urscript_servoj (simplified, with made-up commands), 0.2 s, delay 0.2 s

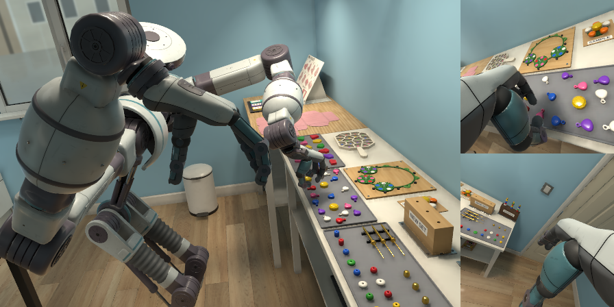R joints 17 82 65 97 87 -105 0, 475 -703 1298, 0 0 -100, 100 0 0, 119, tips 21 -14 152, 30 130 154, 6 130 155. L joints 133 14 -112 111 73 -98 143, 643 -46 921, -1 1 -100, -69 -73 0, 14, tips 24 -34 134, 26 -82 135, 9 -54 93. Torso joints 408. Camera 611 -1231 1546, -19 91 -37, 98 15 -13
right: servoj([0.2889, 1.4343, 1.1283, 1.6988, 1.5138, -1.8302, 0.0053])
right: rq_move(0)
right: set_thumb([0.021, -0.014, 0.152])
right: set_index([0.030, 0.130, 0.154])
right: set_middle([0.006, 0.130, 0.155])
left: servoj([2.3148, 0.2469, -1.9534, 1.9452, 1.2769, -1.7100, 2.4934])
left: rq_move(226)
left: set_thumb([0.024, -0.034, 0.134])
left: set_index([0.026, -0.082, 0.135])
left: set_middle([0.009, -0.054, 0.093])
set_torso([0.408])

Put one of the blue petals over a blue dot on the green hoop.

right: servoj([0.2905, 1.4379, 1.1327, 1.6960, 1.5160, -1.8322, 0.0055])
left: servoj([2.2758, 0.2208, -1.9963, 1.9322, 1.1905, -1.6457, 2.4611])
left: set_index([0.026, -0.082, 0.136])
left: set_middle([0.009, -0.054, 0.092])
set_torso([0.407])
